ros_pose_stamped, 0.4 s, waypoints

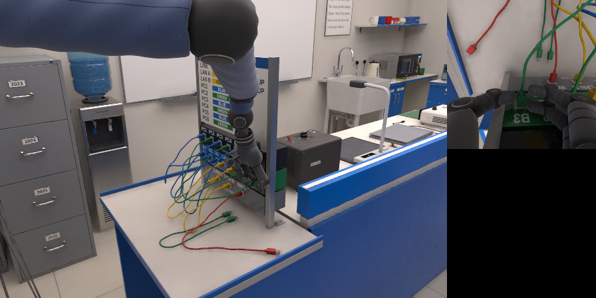R 859 -284 961, 27 7 -96, 6 99 9, 19, tips 0 -21 159, 15 20 160, -15 21 160. Base. Camera 182 -1051 1464, 55 76 -34, 80 -59 -2
pose: {position: {x: 0.8588, y: -0.2840, z: 0.9608}, orientation: {x: 0.035, y: 0.990, z: 0.039, w: 0.133}}
gripper: {position: 0.0189}
thumb: {thumb_x: 0.0000, thumb_y: -0.0211, thumb_z: 0.1586}
index: {index_x: 0.0152, index_y: 0.0200, index_z: 0.1599}
middle: {middle_x: -0.0152, middle_y: 0.0206, middle_z: 0.1600}
base: {forward: 0.0000, left: 0.0000, turn_left: 0.000}

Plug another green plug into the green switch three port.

pose: {position: {x: 0.8442, y: -0.2819, z: 0.9679}, orientation: {x: 0.036, y: 0.990, z: 0.039, w: 0.133}}
gripper: {position: 0.0188}
thumb: {thumb_x: 0.0000, thumb_y: -0.0215, thumb_z: 0.1587}
index: {index_x: 0.0152, index_y: 0.0191, index_z: 0.1599}
middle: {middle_x: -0.0152, middle_y: 0.0202, middle_z: 0.1601}
base: {forward: 0.0001, left: 0.0000, turn_left: 0.000}
